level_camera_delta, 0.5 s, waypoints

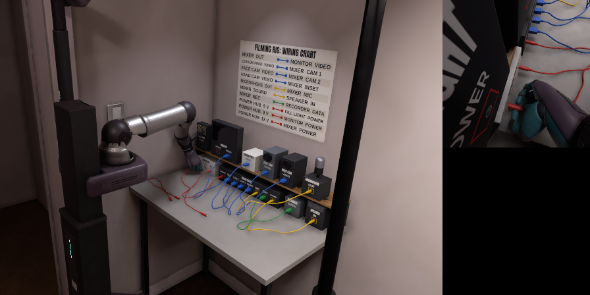R -99 831 1951, 7 78 63, 53 50 -68, 6, tips 18 32 107, 18 62 108, 6 44 74, -10 41 65, -21 38 59. Base. Camera 858, 2 34 94, 100 -5 0

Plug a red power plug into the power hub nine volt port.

R464471436498506499501t500500500i500500500m500500500r500500501l500500499
